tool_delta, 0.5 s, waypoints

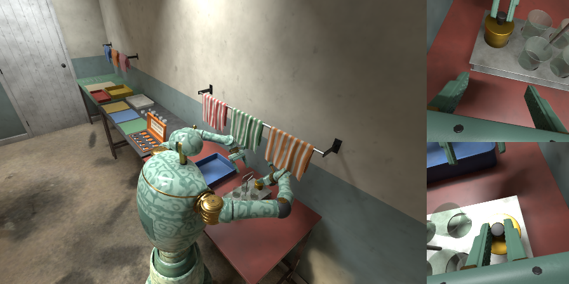R 325 976 1041, -44 70 56, 78 -1 63, 19. L 221 967 1147, 44 71 -55, -78 -1 -63, 80. Base. Camera 1084, 1 55 84, 100 -2 0

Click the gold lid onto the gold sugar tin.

R494500506501500501490 L500499501500500500500 B500500500
